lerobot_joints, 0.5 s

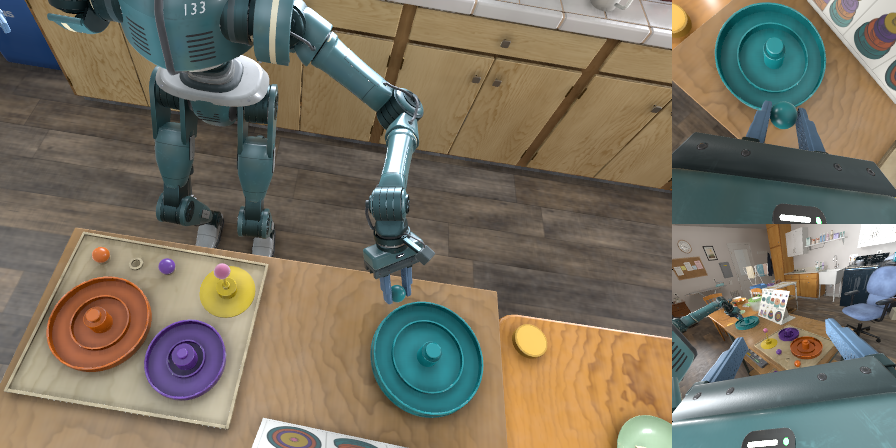R joints 110 138 -86 141 -23 49 -61, 269 -307 1204, 69 72 -7, 72 -69 9, 110. L joints 23 63 -12 92 -135 77 39, 515 545 934, 46 29 -84, 54 -84 1, 34. Torso joints 400. Base. Camera 881 375 1790, -51 2 -86, -13 99 10
{"right_j1.pos": 109.6, "right_j2.pos": 137.7, "right_j3.pos": -85.9, "right_j4.pos": 140.7, "right_j5.pos": -22.6, "right_j6.pos": 49.1, "right_j7.pos": -61.1, "right_grip.pos": 100, "left_j1.pos": 22.9, "left_j2.pos": 62.9, "left_j3.pos": -11.8, "left_j4.pos": 91.5, "left_j5.pos": -135.5, "left_j6.pos": 77.0, "left_j7.pos": 39.5, "left_grip.pos": 31, "t1.pos": 400.2, "forward.pos": 0.0, "left.pos": 0.0, "turn_left.pos": 0.0}

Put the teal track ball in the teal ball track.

{"right_j1.pos": 109.6, "right_j2.pos": 137.6, "right_j3.pos": -86.0, "right_j4.pos": 140.7, "right_j5.pos": -22.6, "right_j6.pos": 49.1, "right_j7.pos": -61.1, "right_grip.pos": 100, "left_j1.pos": 27.8, "left_j2.pos": 58.2, "left_j3.pos": -15.2, "left_j4.pos": 78.8, "left_j5.pos": -140.3, "left_j6.pos": 72.2, "left_j7.pos": 38.0, "left_grip.pos": 0, "t1.pos": 400.2, "forward.pos": 0.0, "left.pos": 0.0, "turn_left.pos": 0.0}
